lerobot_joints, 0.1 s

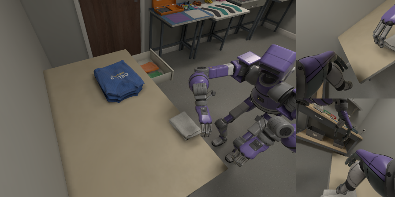R joints 124 21 -64 72 94 -69 -18, 636 35 903, 2 17 -99, 39 91 16, 75, tips 15 2 125, 21 91 126, 4 93 125, -12 92 122. L joints 130 54 -66 99 69 -87 41, 614 246 933, 0 0 -100, -100 0 0, 41, tips 15 -19 124, 21 -74 125, 4 -75 125, -13 -75 122. Torso joints 221. Base. Camera 1172 338 1697, -34 -59 -73, -88 48 2
{"right_j1.pos": 123.8, "right_j2.pos": 20.9, "right_j3.pos": -63.6, "right_j4.pos": 72.3, "right_j5.pos": 94.5, "right_j6.pos": -68.7, "right_j7.pos": -18.0, "right_grip.pos": 78, "right_thumb_x.pos": 15.4, "right_thumb_y.pos": 2.2, "right_thumb_z.pos": 124.7, "right_index_x.pos": 20.9, "right_index_y.pos": 91.2, "right_index_z.pos": 125.5, "right_middle_x.pos": 3.9, "right_middle_y.pos": 92.6, "right_middle_z.pos": 125.2, "right_ring_x.pos": -12.3, "right_ring_y.pos": 92.3, "right_ring_z.pos": 121.9, "left_j1.pos": 130.0, "left_j2.pos": 54.1, "left_j3.pos": -66.1, "left_j4.pos": 99.4, "left_j5.pos": 69.1, "left_j6.pos": -87.3, "left_j7.pos": 41.2, "left_grip.pos": 43, "left_thumb_x.pos": 15.0, "left_thumb_y.pos": -18.7, "left_thumb_z.pos": 124.4, "left_index_x.pos": 21.4, "left_index_y.pos": -74.4, "left_index_z.pos": 125.1, "left_middle_x.pos": 3.7, "left_middle_y.pos": -75.0, "left_middle_z.pos": 125.3, "left_ring_x.pos": -12.6, "left_ring_y.pos": -75.0, "left_ring_z.pos": 121.9, "t1.pos": 221.0, "forward.pos": 0.0, "left.pos": 0.0, "turn_left.pos": 0.0}

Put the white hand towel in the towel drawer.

{"right_j1.pos": 124.7, "right_j2.pos": 23.4, "right_j3.pos": -65.4, "right_j4.pos": 75.5, "right_j5.pos": 89.5, "right_j6.pos": -67.4, "right_j7.pos": -8.1, "right_grip.pos": 71, "right_thumb_x.pos": 15.4, "right_thumb_y.pos": 4.8, "right_thumb_z.pos": 124.9, "right_index_x.pos": 20.9, "right_index_y.pos": 87.2, "right_index_z.pos": 125.5, "right_middle_x.pos": 3.9, "right_middle_y.pos": 87.6, "right_middle_z.pos": 125.2, "right_ring_x.pos": -12.3, "right_ring_y.pos": 88.3, "right_ring_z.pos": 121.9, "left_j1.pos": 130.0, "left_j2.pos": 54.1, "left_j3.pos": -66.1, "left_j4.pos": 99.4, "left_j5.pos": 69.1, "left_j6.pos": -87.3, "left_j7.pos": 41.2, "left_grip.pos": 43, "left_thumb_x.pos": 15.2, "left_thumb_y.pos": -18.5, "left_thumb_z.pos": 124.4, "left_index_x.pos": 21.4, "left_index_y.pos": -74.4, "left_index_z.pos": 125.1, "left_middle_x.pos": 3.8, "left_middle_y.pos": -74.6, "left_middle_z.pos": 125.2, "left_ring_x.pos": -12.5, "left_ring_y.pos": -74.6, "left_ring_z.pos": 121.8, "t1.pos": 221.0, "forward.pos": 0.0, "left.pos": 0.0, "turn_left.pos": 0.0}
